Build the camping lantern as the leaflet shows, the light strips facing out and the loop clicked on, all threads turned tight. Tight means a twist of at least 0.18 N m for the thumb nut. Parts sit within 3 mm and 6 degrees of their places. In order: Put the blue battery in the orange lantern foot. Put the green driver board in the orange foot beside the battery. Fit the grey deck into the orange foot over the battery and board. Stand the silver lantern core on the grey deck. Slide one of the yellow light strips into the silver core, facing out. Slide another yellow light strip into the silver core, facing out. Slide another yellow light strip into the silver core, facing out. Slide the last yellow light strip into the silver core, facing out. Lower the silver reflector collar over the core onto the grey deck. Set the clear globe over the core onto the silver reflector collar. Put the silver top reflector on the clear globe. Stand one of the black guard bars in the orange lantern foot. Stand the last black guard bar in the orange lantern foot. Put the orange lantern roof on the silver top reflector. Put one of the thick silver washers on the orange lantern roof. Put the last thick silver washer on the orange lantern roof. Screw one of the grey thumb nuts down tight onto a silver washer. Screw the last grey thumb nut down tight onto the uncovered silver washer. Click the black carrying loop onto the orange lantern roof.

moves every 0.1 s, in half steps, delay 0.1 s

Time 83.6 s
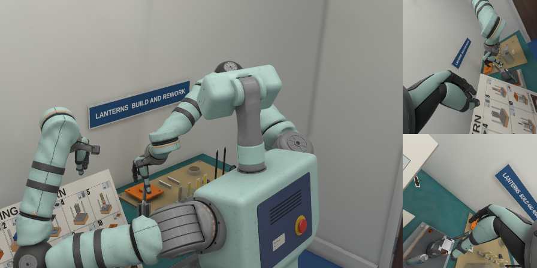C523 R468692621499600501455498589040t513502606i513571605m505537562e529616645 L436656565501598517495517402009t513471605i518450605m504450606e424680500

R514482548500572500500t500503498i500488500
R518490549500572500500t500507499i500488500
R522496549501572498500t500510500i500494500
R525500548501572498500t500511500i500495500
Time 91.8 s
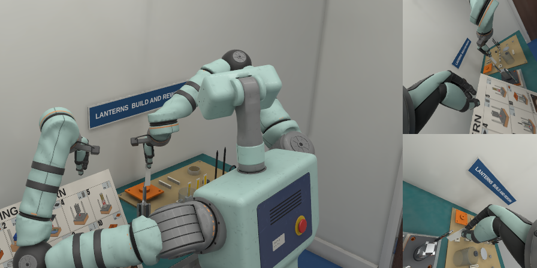C523 R472679618497600505458494591000t513535604i514546605m505537555e534609643 L436656565501598517495517402009t513471605i518450605m504450606e424680500

R487526484499456502500
R494524493498476504500
R499518497497490501500
R503512499e495518511
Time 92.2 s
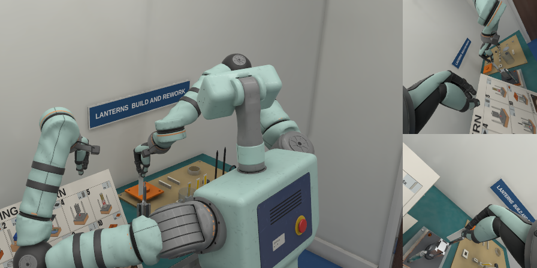C523 R468685615494600503434494575000t513535604i514546605m505537555e534613646 L436656565501599517495517402009t513471605i518450605m504450606e424680500

R502504501499500502500
hold
R504498502500500500500
R504498500
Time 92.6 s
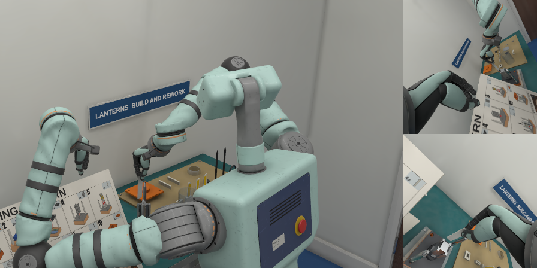C523 R468686615494600503433494574000t513535604i514546605m505537555e534614647 L436656565501598517495517402009t513471605i518450605m504450606e424680500

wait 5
R504498502
hold
hold
hold
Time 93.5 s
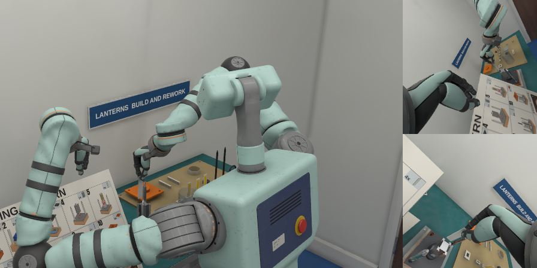C523 R468686615494600503433494574000t513535604i514546605m505537555e534614647 L436656565501598517495517402009t513471605i518450605m504450606e424680500

R504500500502496501500
R504502500504490500500
R506504501504488500500
R504504500504490500500
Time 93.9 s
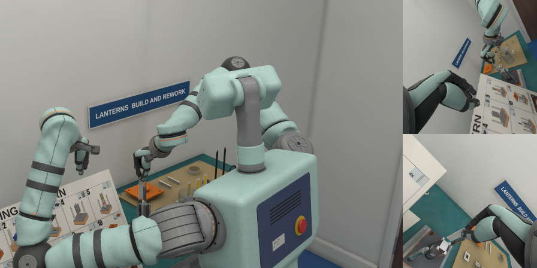C523 R469687615494600505429492570000t513535604i514546605m505537555e534614647 L436656565501598517495517402009t513471605i518450605m504450606e424680500

R504506500503494499500
R504508502
R502506501
R503504499
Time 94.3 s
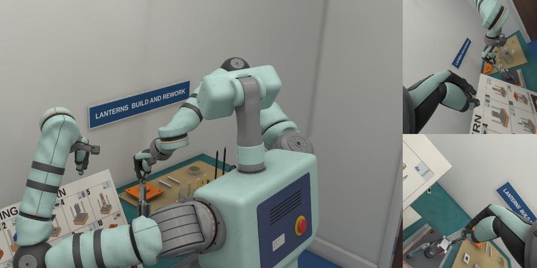C523 R469689615495600506427492568000t513535604i514546605m505537555e533615648 L436656565501598517495517402009t513471605i518450605m504450606e424680500

hold
hold
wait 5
R502498501500498500500
hold
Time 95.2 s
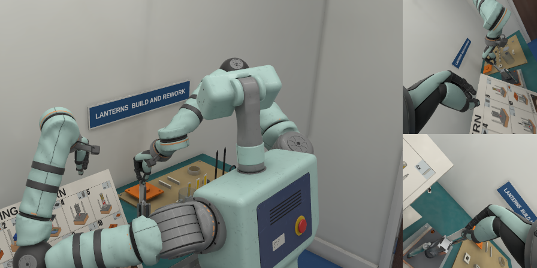C523 R469690615495600506427492568000t513535604i514546605m505537555e533616648 L436656565501598517495517402009t513471605i518450605m504450606e424680500

R502502501
R502506501
R503506499
R503504499
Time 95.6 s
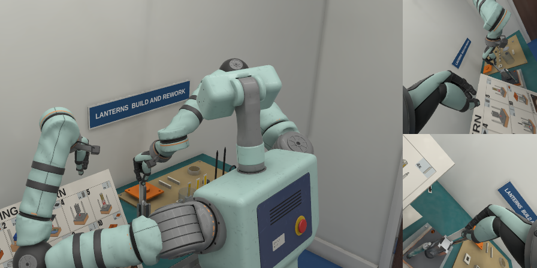C523 R469691616495600506427492567000t513535604i514546605m505537555e533616648 L436656565501598517495517402009t513471605i518450605m504450606e424680500

hold
hold
hold
hold
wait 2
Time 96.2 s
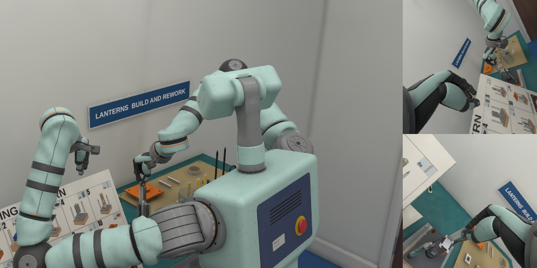C523 R469691615495600506427492567000t513535604i514545605m505537555e533616648 L436656565501598517495517402009t513471605i518450605m504450606e424680500

hold
R504496500
R504492502
R502490501
R503490499
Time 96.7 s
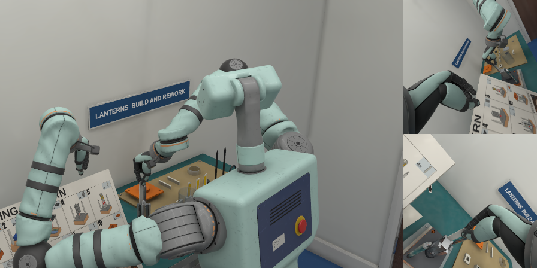C523 R469690616495600506427492567000t513535604i514545605m505537555e533616648 L436657565501599517495517402009t513471605i518450605m504450606e424680500

hold
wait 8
R502496501
hold
hold
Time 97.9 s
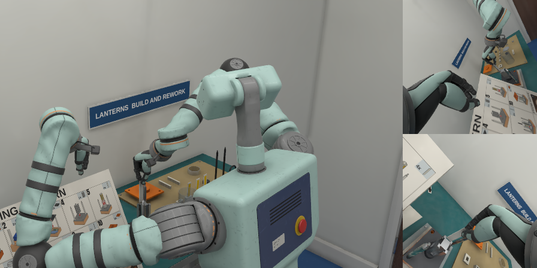C523 R469690616495600506427492567000t513535604i514545605m505537555e533616648 L436656565501598517495517402009t513471605i518450605m504450606e424680500

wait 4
R504498500499502502500
R504500500
R503502499
R503504499
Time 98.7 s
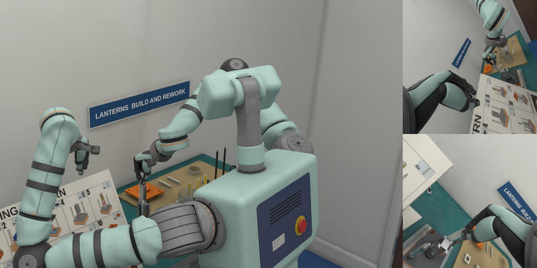C523 R469690615494600506427492568000t513535604i514545605m505537555e533616648 L436656565501598517495517402009t513471605i518450605m504450606e424680500

R502506501
R504506502
hold
R503498499
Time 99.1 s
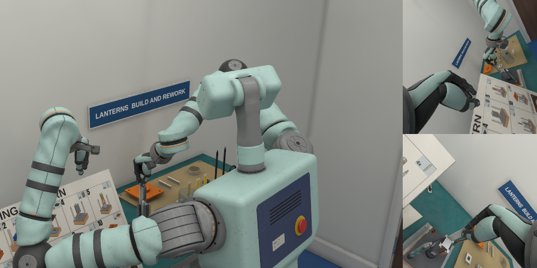C523 R469692616494600506427492568000t513535604i514545605m505537555e533617648 L436656565501598517495517402009t513471605i518450605m504450606e424680500

hold
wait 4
R502498501498500499500
R502500501
R503512499
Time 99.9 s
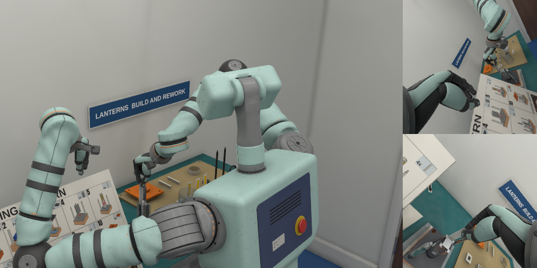C523 R469692616495600505427493568000t513535604i514545605m505537555e533617648 L436656565501598517495517402009t513471605i518450605m504450606e424680500

R503526499
R502534501
R504538502
R504534500
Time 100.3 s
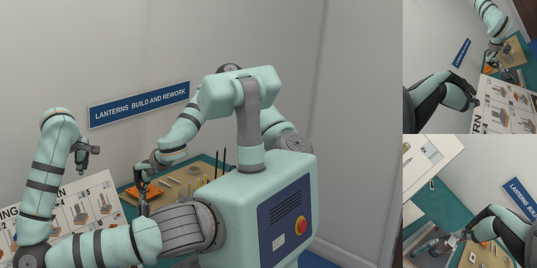C523 R469700616495600505427493568000t513535604i514545605m505537555e529621649 L436656565501599517495517402009t513471605i518450605m504450606e424680500

R503528499
R502518501
R503510499
hold
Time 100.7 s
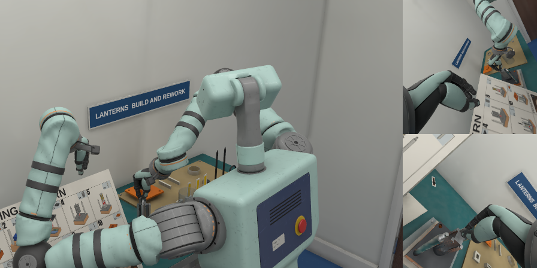C523 R469704616495600505427493568000t513535604i514545605m505537555e527624649 L436656565501598517495517402009t513471605i518450605m504450606e424680500

hold
hold
R504498502500502500500t501503499i501497499
Rt500501500i500499500
